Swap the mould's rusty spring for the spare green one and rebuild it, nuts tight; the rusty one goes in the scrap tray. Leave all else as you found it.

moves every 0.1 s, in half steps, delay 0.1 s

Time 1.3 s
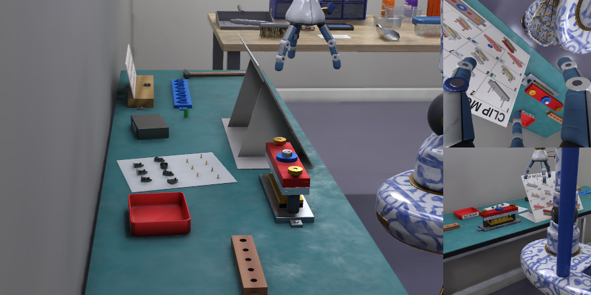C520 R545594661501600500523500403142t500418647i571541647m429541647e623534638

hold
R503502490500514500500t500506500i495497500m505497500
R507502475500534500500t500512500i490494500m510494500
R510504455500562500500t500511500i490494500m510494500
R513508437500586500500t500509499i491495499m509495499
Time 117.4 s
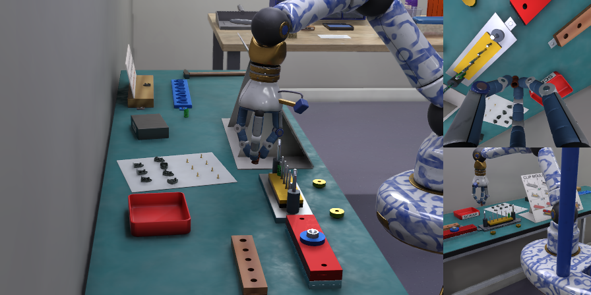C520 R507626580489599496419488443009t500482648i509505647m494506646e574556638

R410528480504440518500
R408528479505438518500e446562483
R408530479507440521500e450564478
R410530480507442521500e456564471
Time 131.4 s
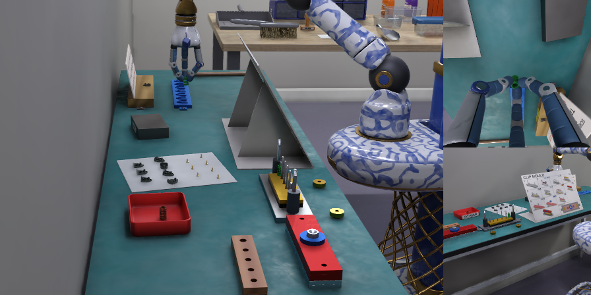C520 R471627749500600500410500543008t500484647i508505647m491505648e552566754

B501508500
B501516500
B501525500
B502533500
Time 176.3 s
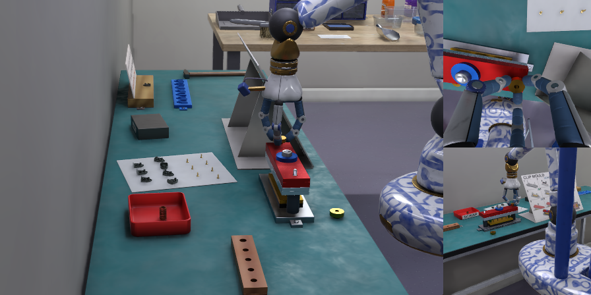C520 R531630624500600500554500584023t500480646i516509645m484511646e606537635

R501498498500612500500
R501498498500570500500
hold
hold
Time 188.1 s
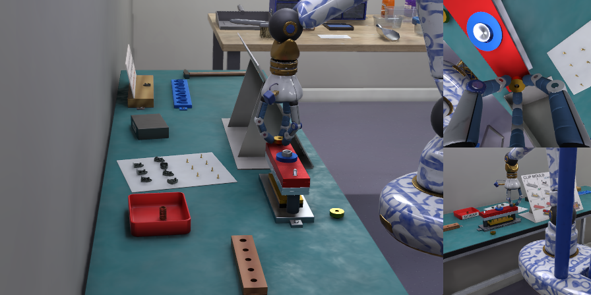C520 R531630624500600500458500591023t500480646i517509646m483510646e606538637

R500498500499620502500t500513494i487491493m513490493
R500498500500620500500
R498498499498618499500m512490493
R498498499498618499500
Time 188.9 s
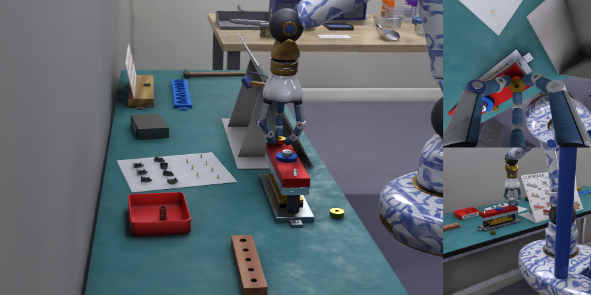C520 R531630624500600500590500544023t500480646i517509646m483510646e606537634

Ri487490493m512489493
Rt500510496i490493495m509491495
Rt500503499i497497499m503497499
R499498502500494500500t500499500i501500500m499500500
R499498502500482500500t500499500i501500500m499501500
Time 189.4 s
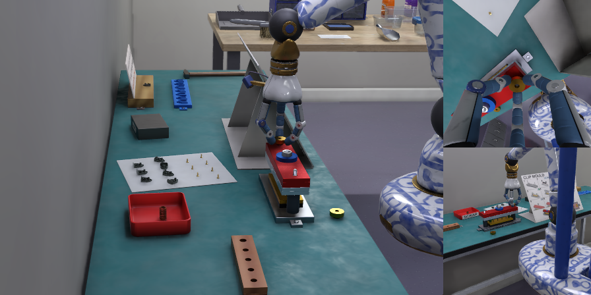C520 R531630624500600500589500545025t500479646i518509646m482511647e606537634

R499500502501466502500t500498499i502501499m499501499
R500500500501432502500t500498499m499501499
R500500500500398500500t500498500i502501500m498501500
R500500500501382498500m498501500
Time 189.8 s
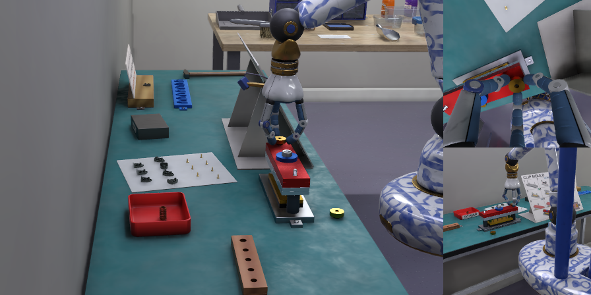C520 R531630625500600500548500588030t500477646i520511646m480512646e607537634

R500500500500380500500t500498501i502501501m498501501e498502514
R500500500500380500500
R499500502502382501500i501502500
R501500498502380501500m499500500
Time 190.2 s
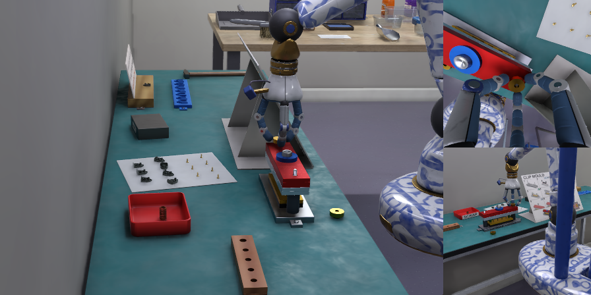C520 R531630624500600500472500596033t500475647i522511646m479513647e606538637

R500500500500380500500
R500498500500382500500
R500498500500382500500
R500500500500380500500i500500501e496502515
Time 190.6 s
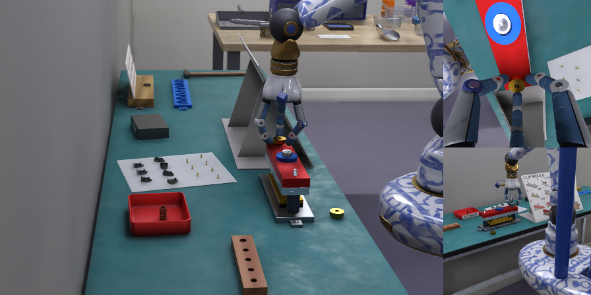C520 R531630624500600500408500538034t500475647i522513646m478513647e606538638

R500500500500380500500
R499500502502382501500
R500500500502382501500
R500500500500380500500
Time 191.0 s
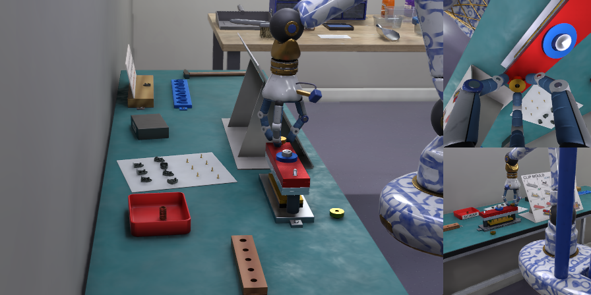C520 R531630624500600500419500442034t500475647i522513647m478513647e606538641

R500500500500380500500e495504519
R500500500502380501500
R500498500502380501500
R501500498502382499500
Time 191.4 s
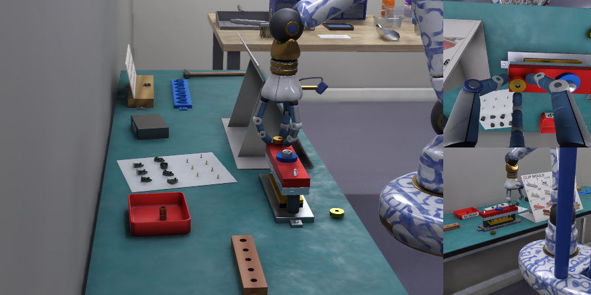C520 R531630624500600500483500401034t500475647i522513647m478513647e605539644

R500500500500380500500e493508527
R500500500500380500500
R501500502500390500500
R500500500500432500500
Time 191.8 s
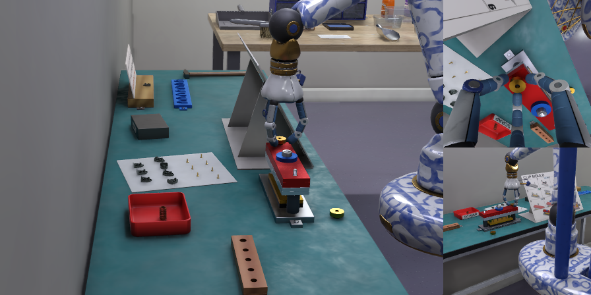C520 R531630624500600500570500428034t500475647i522513647m478513647e604540650

R500500500500474500500
hold
hold
R500500500500504500500t500503500i497498500m502498500
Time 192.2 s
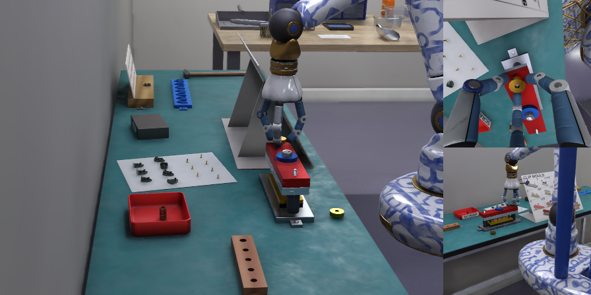C520 R531630624500600500573500432034t500475647i522513647m478513647e603541651

R500500500500506500500t500505500i495497500m504497500
R500498500500518500500t500501500i498499500m501499500
R500498500500534500500t500504498i494496497m506497497
R500500500500568500500t500508496i489493494m511494495
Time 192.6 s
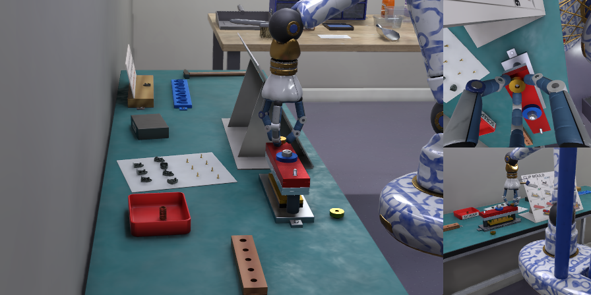C520 R531630624500600500563500422027t500478646i519511647m481511646e604540649

R500500500500602500500t500512495i483491491m515491492
R500500500500616500500t500511496m515490493
R500498500500618500500m514490493
R499498502500618500500m513490493
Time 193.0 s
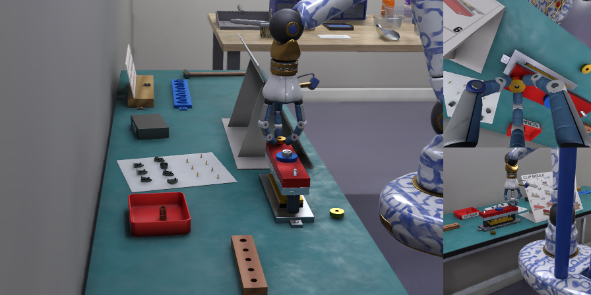C520 R531630624500600500476500403023t500481646i517509646m484511646e605539644

R499500502500620500500t500511495e503498490
R499500502498620499500
R499498502498620499500
R500498500500622500500
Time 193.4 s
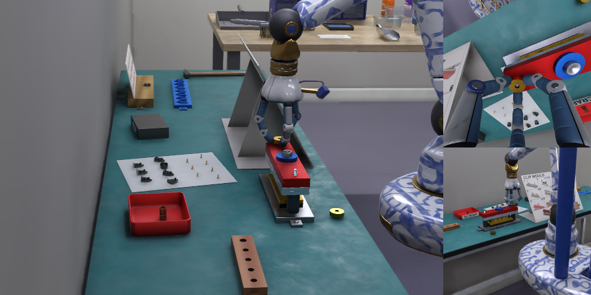C520 R531630624500600500409500459023t500481646i517509646m484511646e605538641

R500500500500618500500
R500500500500618500500
R499498502500620500500
R499498502499620502500
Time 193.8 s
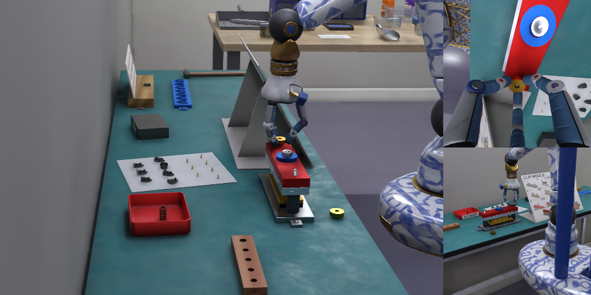C520 R531630624500600500406500535023t500481646i517509646m484511646e606538638

R500500500499620502500
R500498500498620499500m512489492
R500498500498620499500
R500500500500620500500
